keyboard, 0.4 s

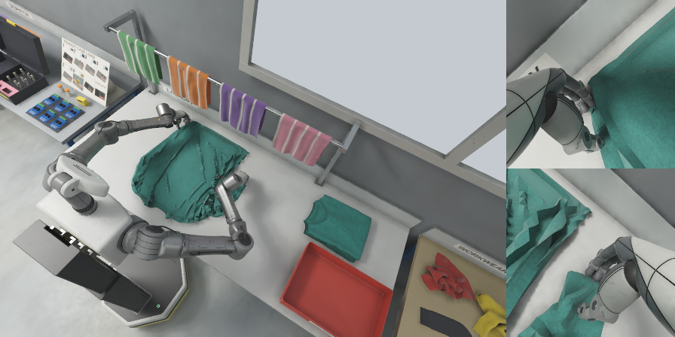R 67 1445 796, 0 100 0, 52 0 85, 47, tips 13 19 134, 25 83 135, 7 83 135, -11 83 131. L -318 1444 1224, 0 100 0, -63 0 -77, 47, tips 13 -19 134, 25 -83 136, 7 -83 135, -11 -84 131. Base. Camera 1461, 9 84 53, 99 -11 0

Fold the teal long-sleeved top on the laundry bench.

R> f1 x1 L> a12 f5 w5
